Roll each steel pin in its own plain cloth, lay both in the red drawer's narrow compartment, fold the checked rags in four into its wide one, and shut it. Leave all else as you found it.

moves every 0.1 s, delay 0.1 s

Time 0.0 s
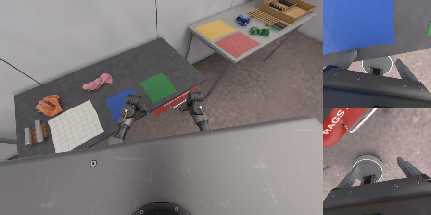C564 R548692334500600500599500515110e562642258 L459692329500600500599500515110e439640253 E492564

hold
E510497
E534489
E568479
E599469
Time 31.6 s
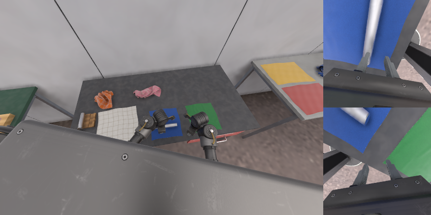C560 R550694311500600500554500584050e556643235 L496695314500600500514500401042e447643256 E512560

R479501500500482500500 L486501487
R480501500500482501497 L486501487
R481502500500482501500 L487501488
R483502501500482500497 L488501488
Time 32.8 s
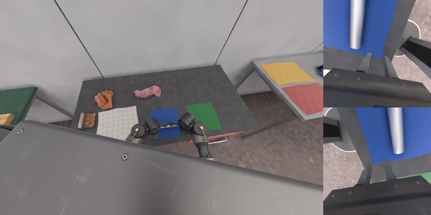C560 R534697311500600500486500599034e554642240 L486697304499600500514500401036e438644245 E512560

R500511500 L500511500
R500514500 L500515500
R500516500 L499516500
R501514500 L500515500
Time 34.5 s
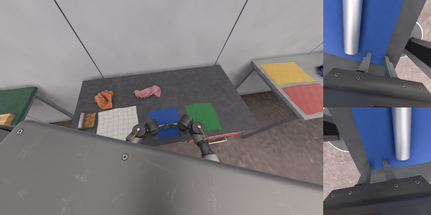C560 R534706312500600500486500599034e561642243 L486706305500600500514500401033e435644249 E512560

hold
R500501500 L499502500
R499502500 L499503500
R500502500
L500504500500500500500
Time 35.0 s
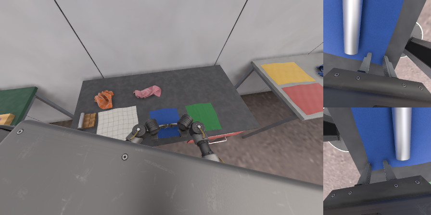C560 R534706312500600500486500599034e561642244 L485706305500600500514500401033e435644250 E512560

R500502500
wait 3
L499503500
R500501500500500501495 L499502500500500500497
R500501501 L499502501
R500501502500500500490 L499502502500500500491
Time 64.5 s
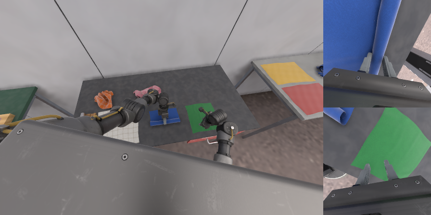C560 R574691328495597526558481579040e564642243 L505702333505591459513459410031e463615315 E512560

Le506483514
L500500500e508483512
Le510484510
Le512484508
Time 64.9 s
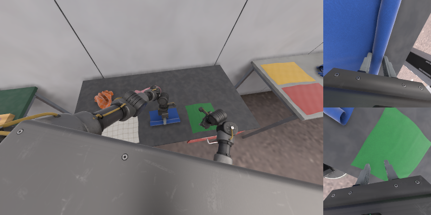C560 R574691328496597526558481579040e565642243 L505703333505591459513459410031e466609320 E512560

L500500500500500500514e510489506
L499499500500500500513e504496502
L499496503503500500500e490507499
L499491503506500501500e476518494
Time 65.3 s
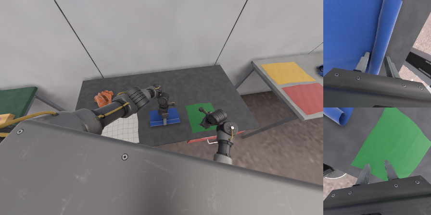C560 R574691328495597526558482579040e564642243 L505702333505592460513460409045e467607321 E512560

L501486506509500501500e472518495
L504485510510499500500e477504505
L503489506507500500500e482488516
L497494497e486486518
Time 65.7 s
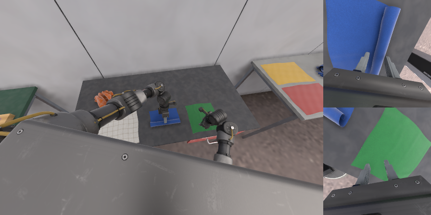C560 R574691328496597526558481579040e565642243 L506697336505596472514471405044e458609322 E512560

L494496494501501502500e487491511
L496494498503499501503e488496507
L500495501505494500500e486500504
L500498501505487500503e480503501
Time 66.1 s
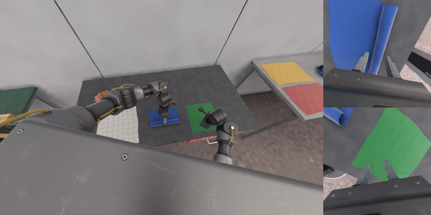C560 R574691328495597526558481579040e564642243 L505695335504597476517475405047e452607326 E512560

L502500499506483499500e478504501
L502500498506482499503
L502500497506482499500e480506498
L502500496506482499503
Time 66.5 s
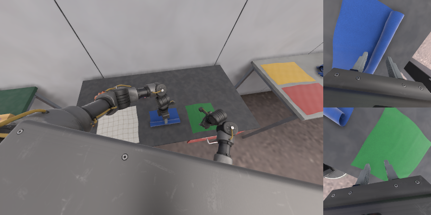C560 R574691328495597526558482579040e564642243 L505695334509598485538482409053e445609325 E512560

L502500495507482499500
L502501493507482499503
L502501493507482499500
L502501493506482499504
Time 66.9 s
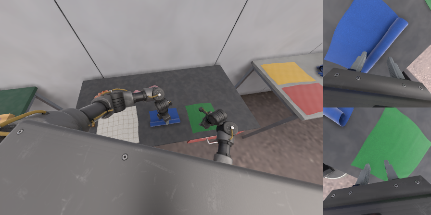C560 R574691328495597526558481579040e564642243 L506695332513599497559490420059e439613322 E512560

L502500493506482499500
L502500492506482500503
L502500491507482500500
L502500491507482499503
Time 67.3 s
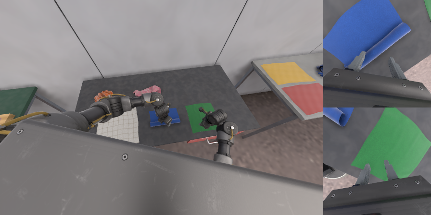C560 R574691328495597526558482579040e564642243 L507695329513599508577495436066e437618318 E512560

L501500491507482499500
L501500492506482499503
L501500492506483500500
L501500492507483500503
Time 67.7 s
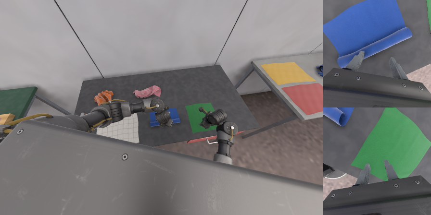C560 R574691328495597526558481579040e564642243 L507695326511598519590499456072e437622312 E512560

L501500493507482500500e506510487
L501501493507482499503
L500500494507482499500
L499501494506482499504e505518473
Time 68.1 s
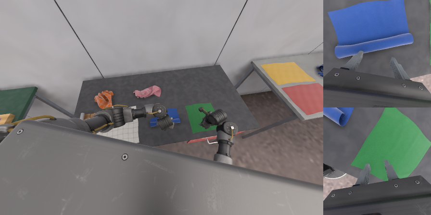C560 R574691328495597526558481579040e564642243 L507696323505595530598501479078e439627306 E512560

L499500495506482500500e505519470
L499500496507482500503e503516473
L499500497507482500500
L499501499507483499500
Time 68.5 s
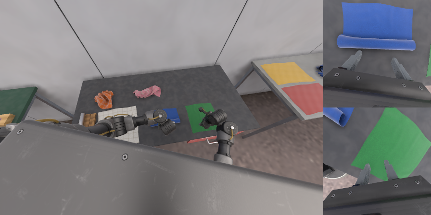C560 R574691328495597526558481579040e564642243 L507696322497592538600501504085e441633296 E512560

L499503500505488499500
L499506501
L499511502
L499515502
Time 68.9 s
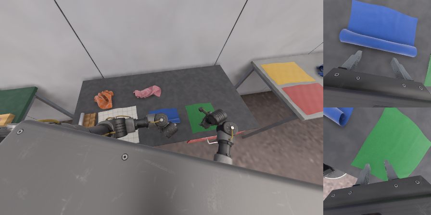C560 R574691328495597526558481579040e564642243 L507698322494591542599500515085e441632298 E512560

L499518503
L500518503
L500513503e500497506
Le499500500
